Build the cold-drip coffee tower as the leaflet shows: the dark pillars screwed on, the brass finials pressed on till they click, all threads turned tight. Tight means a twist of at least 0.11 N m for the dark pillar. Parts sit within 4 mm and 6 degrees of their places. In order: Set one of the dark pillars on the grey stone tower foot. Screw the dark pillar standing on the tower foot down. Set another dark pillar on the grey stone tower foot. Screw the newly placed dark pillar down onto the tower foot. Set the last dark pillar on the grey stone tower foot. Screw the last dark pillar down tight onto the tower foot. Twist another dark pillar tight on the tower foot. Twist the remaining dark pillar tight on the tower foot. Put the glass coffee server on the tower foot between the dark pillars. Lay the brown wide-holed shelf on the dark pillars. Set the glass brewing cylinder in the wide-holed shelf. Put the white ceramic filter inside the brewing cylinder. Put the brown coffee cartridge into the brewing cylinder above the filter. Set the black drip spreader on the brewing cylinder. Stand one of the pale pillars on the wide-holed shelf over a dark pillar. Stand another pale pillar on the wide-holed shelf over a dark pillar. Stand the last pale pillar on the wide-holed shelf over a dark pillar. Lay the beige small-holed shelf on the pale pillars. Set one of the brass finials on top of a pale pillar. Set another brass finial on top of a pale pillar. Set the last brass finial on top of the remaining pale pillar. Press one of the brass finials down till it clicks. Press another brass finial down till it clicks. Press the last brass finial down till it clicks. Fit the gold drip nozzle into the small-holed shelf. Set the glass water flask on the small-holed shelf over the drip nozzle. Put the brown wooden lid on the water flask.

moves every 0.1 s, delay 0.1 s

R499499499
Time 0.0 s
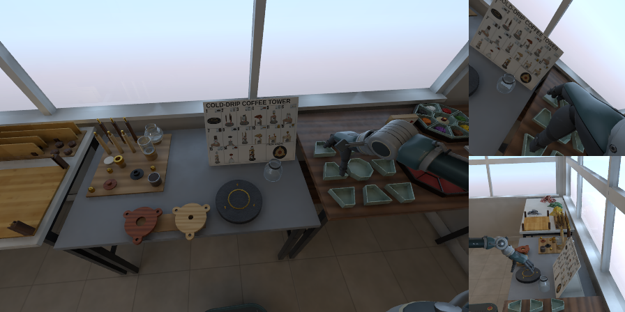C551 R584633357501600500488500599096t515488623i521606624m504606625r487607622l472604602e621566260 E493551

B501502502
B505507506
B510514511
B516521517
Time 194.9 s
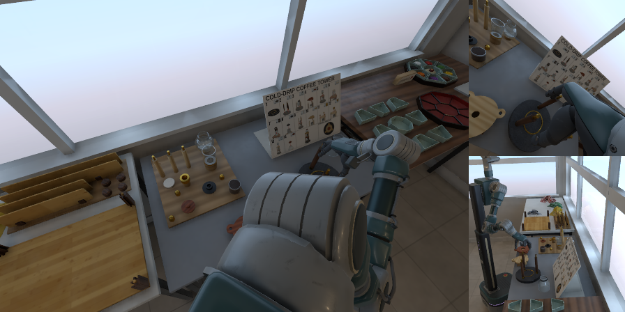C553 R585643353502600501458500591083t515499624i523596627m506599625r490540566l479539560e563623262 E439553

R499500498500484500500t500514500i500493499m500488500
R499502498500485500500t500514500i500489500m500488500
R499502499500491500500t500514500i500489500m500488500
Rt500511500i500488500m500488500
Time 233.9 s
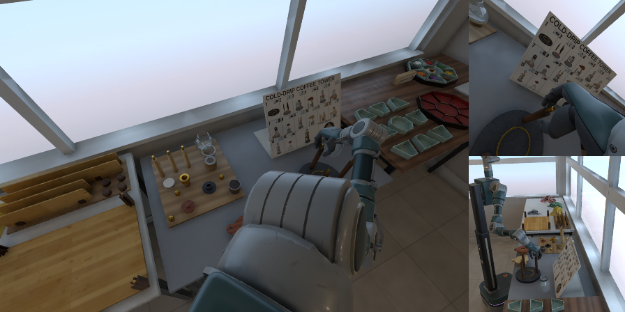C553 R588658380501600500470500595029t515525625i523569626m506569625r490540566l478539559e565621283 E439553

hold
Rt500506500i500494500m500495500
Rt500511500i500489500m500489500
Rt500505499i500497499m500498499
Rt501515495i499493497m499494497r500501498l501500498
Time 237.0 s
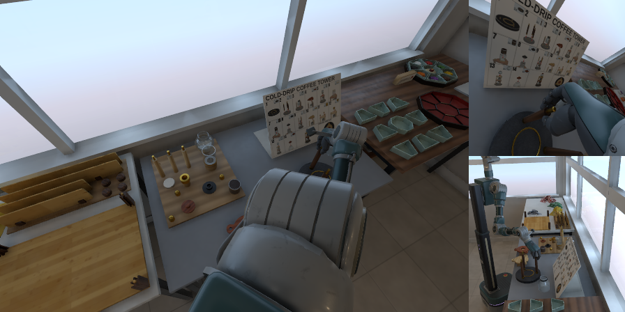C553 R587658381501600500522500598009t509537622i524558624m506563625r490543556l478542551e554628281 E439553

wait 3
Rt516530485
hold
hold
Rt517530485
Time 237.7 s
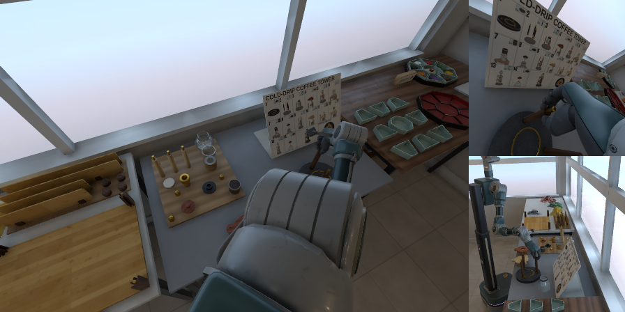C553 R587658380501600500522500598009t510537622i524558624m506563625r490543556l478542551e554628281 E439553

hold
hold
hold
hold
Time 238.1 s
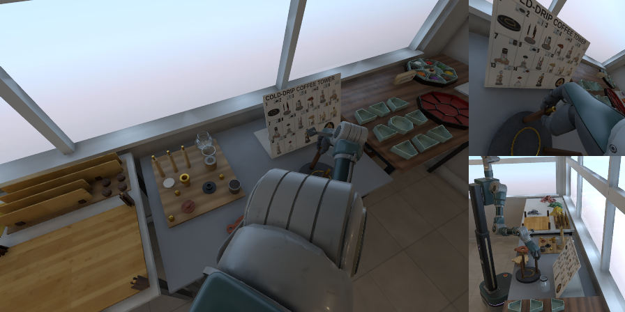C553 R587658380501600500522500598009t512537622i524559624m506563625r490543556l478542551e554628281 E439553

R500499499t516530484
hold
hold
Rt500520490i497487494m499482490
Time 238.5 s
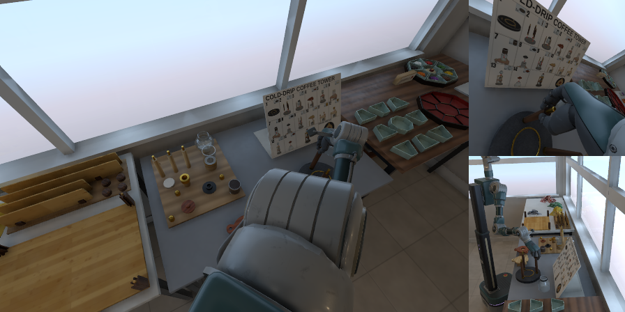C553 R587658381501600500522500598002t525543620i524558624m506563624r490543556l478542551e554628281 E439553

Rt491512495i498485495m500486494
R499498498500500500500m500487494
Rt491513494i498485494
Rt492515492i497484493m500485493
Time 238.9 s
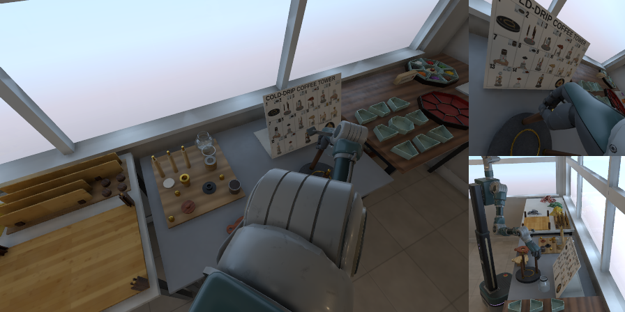C553 R587658381501600500522499598000t528552617i523557625m505558624r490543556l478542551e554628280 E439553

Ri497483493
Rt494515492
Rt493508496i499488495m499490494r500499501l500500501
Rt491490504i500500499m499501499r500498504l500500503
Rt489474507i500510501m500510501r500499506l501498507
Rt489471506i500512501m501512501r500498508l501498504
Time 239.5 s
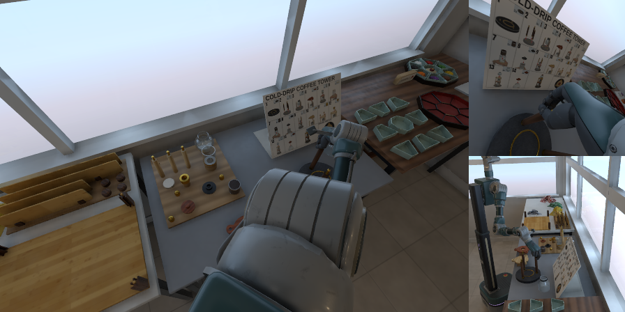C553 R587658381501600501522499598000t528552617i524559625m506558624r490541558l478541553e554627281 E439553

Rt487469506m501511501l500499502
Rt487479501m500505500l500500502
Rt495495500i500501500m500501500r500500502
R499500500t500503500
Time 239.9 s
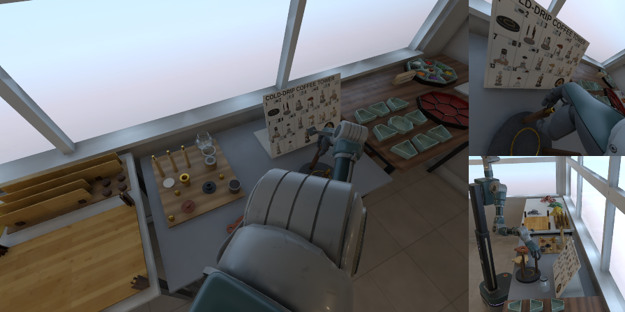C553 R587658381501600500522500598034t515521624i524569626m507570625r490540565l478540557e554628281 E439553

Rt503507501i500499500
hold
Rl501499501
hold
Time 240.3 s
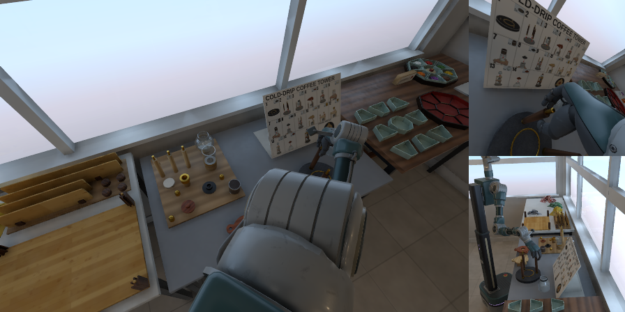C553 R588658381501600500522500598030t515524625i524569626m506569625r490540566l478540559e554628281 E439553

R499500498500497500500
R500500497500493500500
R500499497500491500500
R499499498500490500500
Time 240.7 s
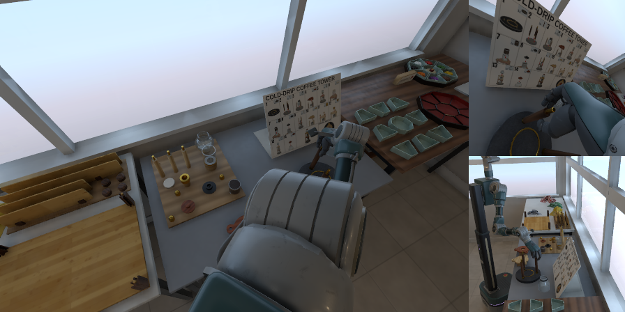C553 R588658380501600500517500598029t515525625i524569626m506569625r490540566l479539560e556627280 E439553

R499499499500490500500
R499499499501490500500
R499499499501490500500
R499499499500490500500
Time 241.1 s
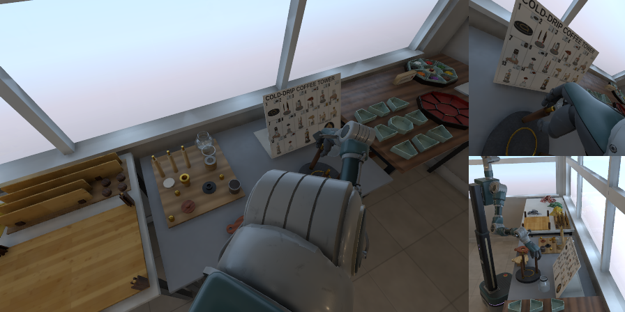C553 R588658380501600500503500600029t515525625i524569626m506569625r490540566l479539560e559625280 E439553

R499499499500490500500
R499500499500490500500
R499499499500490500500
R499499499500490500500
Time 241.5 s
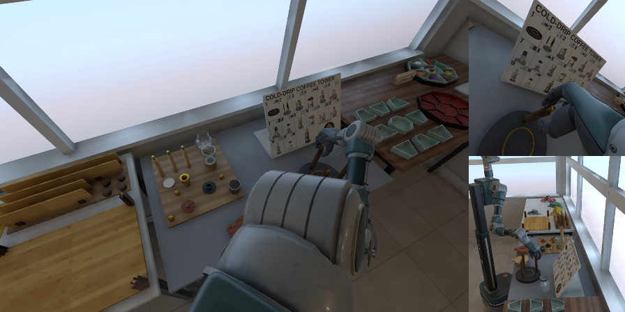C553 R588658380501600500488500599029t515525625i524569626m506569625r490540566l479539560e563623280 E439553

R499499499501490500500
R499499499501490500500
R499499500500493500500
R499499500
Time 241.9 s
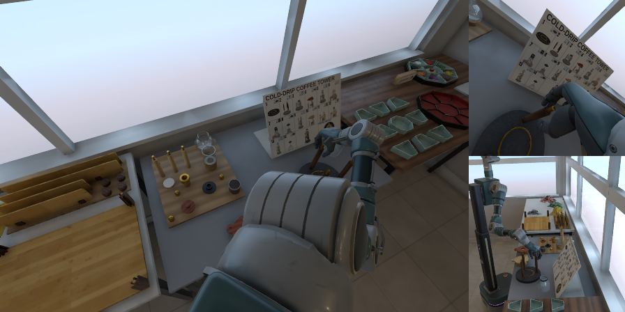C553 R588658380501600501473499596029t515525625i524569626m506569625r490540566l479539560e566621281 E439553

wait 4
R498500500
hold
hold
hold
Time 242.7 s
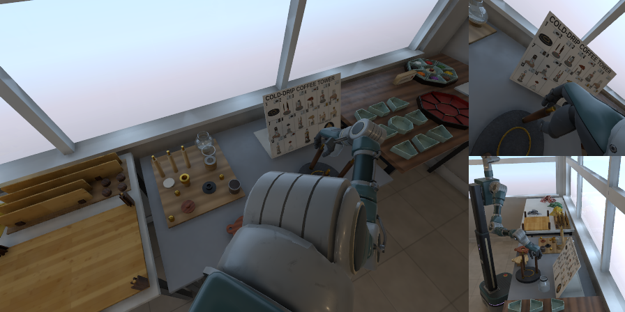C553 R587658380501600500471500596029t515525625i524569626m506569625r490540566l479539560e566620281 E439553

hold
hold
hold
R500499500
hold
R500499500
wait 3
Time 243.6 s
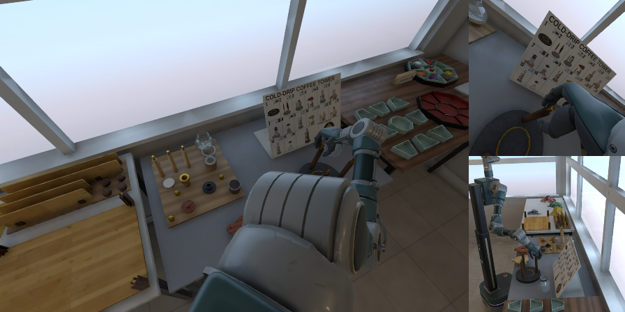C553 R588658380501600500471500596029t515525625i524569626m506569625r490540566l479539560e567620282 E439553

Rt500506500i500493500m500495501
Rt500511500i500488500m500490501
Rt500506500i500493500m500489500
Rt500506499i500498499m500494499
Rt500507498i499493498m500496498
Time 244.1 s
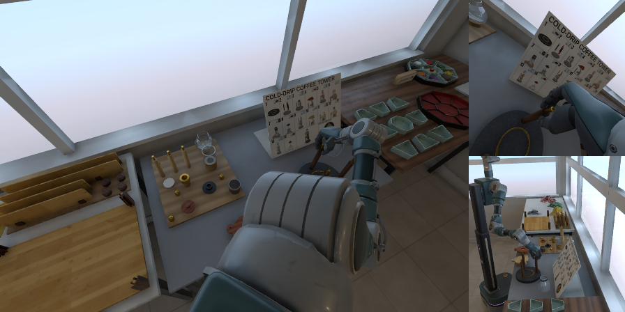C553 R588658380501600501471500596015t515532625i524562627m507562627r490540566l479539560e567620282 E439553

Rt502521492i498486495m499490494r500500497l500500498
R499500499t504533484i497480492m499483491
Rt505536482i496478491m499481490r500500497l501500497
Rr500500497l501501497
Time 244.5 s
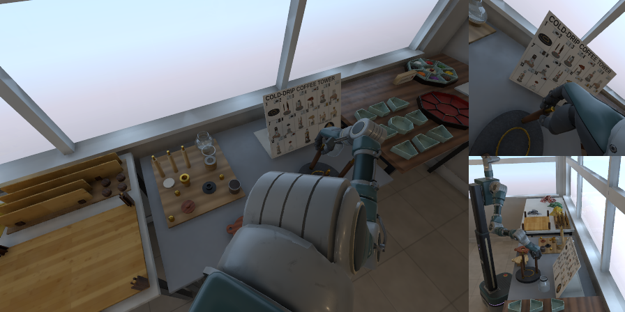C553 R588658380501600501471500596010t515535624i526560625m507562625r490540564l478539558e567620282 E439553

Rr500500497
R498499499t503534483i493482492m497482491r500500497l501501498
R498499499t503531485i493483493m497483492r500500497l500500498
Rt502528487i494484494m497485493l500500498
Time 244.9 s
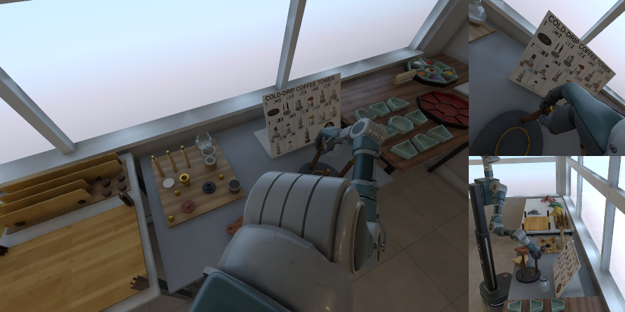C553 R588658380501600501471500596010t516535624i526560626m508562625r490540561l479540555e566620282 E439553

Rt503526488i496484494m498486493r500501497l500500498
Rt503525489l500501498
Ri497485494m499486494
R500499500r500501499
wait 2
R499499500500508500500i496485494r500501499l500501499
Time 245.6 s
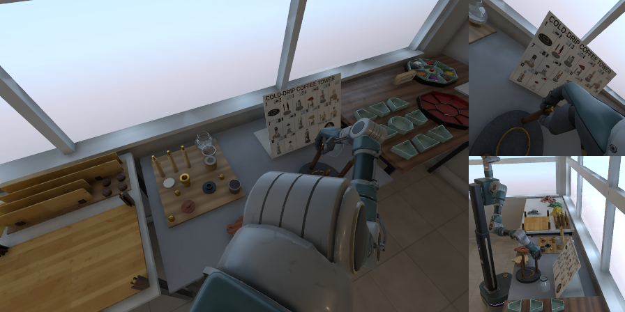C553 R588658381501600500471500596010t515535624i525559626m506561625r490541557l478541552e567620282 E439553

R499499500500516500500
R499499500500519500500
R499499500500519499500
R499499500500519499500
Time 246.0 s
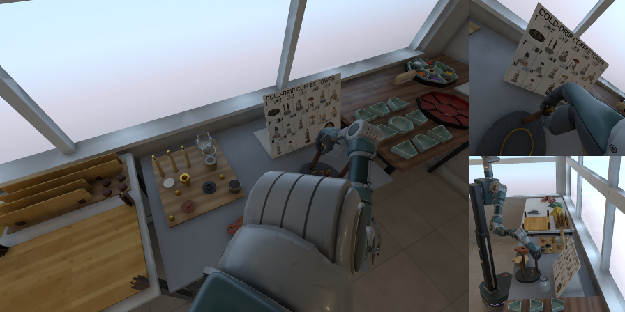C553 R588658381500600500491500600010t511535624i525559625m506561626r490542556l478542551e563623280 E439553

R499499500500517499500t508526489i497487495m500486493r499501499
R500499500500512500500
R500499500500508500500t511527489m500485493
R500499500500506500500
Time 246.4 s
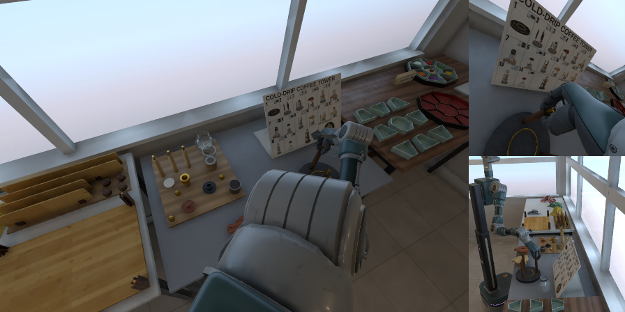C553 R588658381501600501510499599010t510535623i525557625m506562625r490543556l478542551e559625280 E439553

R500499500500506499500
R500499500500505499500
R499499499500505500500t513527489m498484493
R500499499500505500500
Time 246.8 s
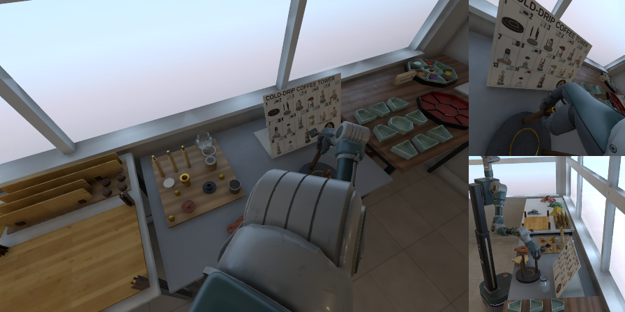C553 R588658381501600501518499598009t510535623i525557625m508562625r490543556l478542551e557627280 E439553

R500499499500505500500
R499499499500500500500t514526489i496490496
hold
hold
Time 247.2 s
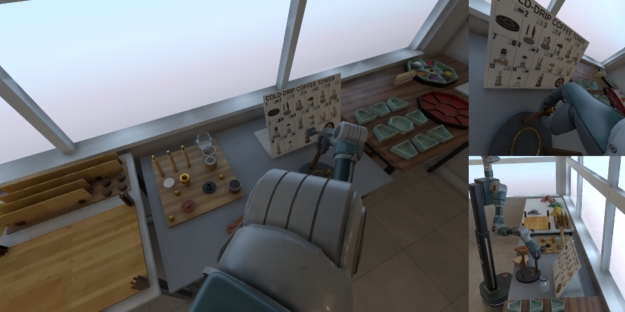C553 R587658381501600501521499598009t510535623i525557625m507562626r490543556l478542551e556627280 E439553

Rt515526489i497489496
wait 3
Rt514525489
hold
hold
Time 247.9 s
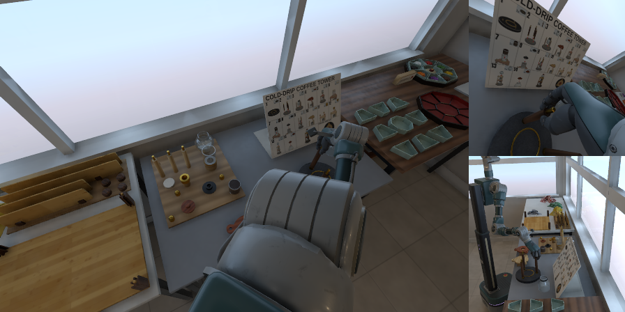C553 R587658381501600501521499598006t522538623i524556625m506562626r490543556l478542551e556627280 E439553

Rt502522490i497489495m499483491
Rt492513494i498489495m499487494
Rt492514494i498488495m499487494
hold
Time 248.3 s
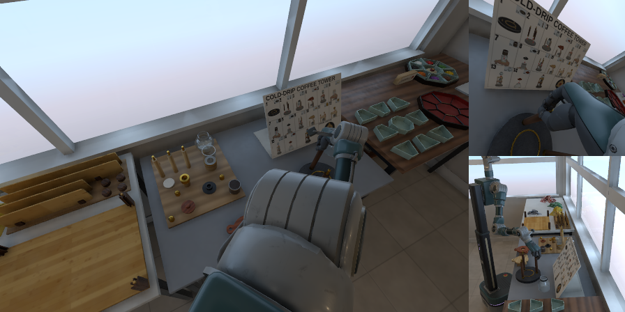C553 R587658381501600501521499598000t527547620i523555624m506559625r490543556l478542551e556627279 E439553

R499499499500500500500t492513494
R500499499
R500499498
hold
hold
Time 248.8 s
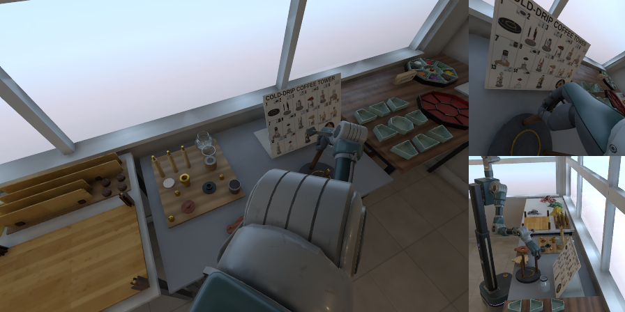C553 R587658382501600501520499598000t526547620i523555625m506559625r490543556l478542551e556627280 E439553

R500499499500500500500
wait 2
Rt493513493i497489496
Rt495510494i498491496m500488494r500500501
Rt492499498i499499499m500496497r500499504l501498502
Rt490484503i501511501m501505500r500498508l501498507
Rt490477504i501516502m500510501r500498505l501498505
Rt489476504m500511501l500499503
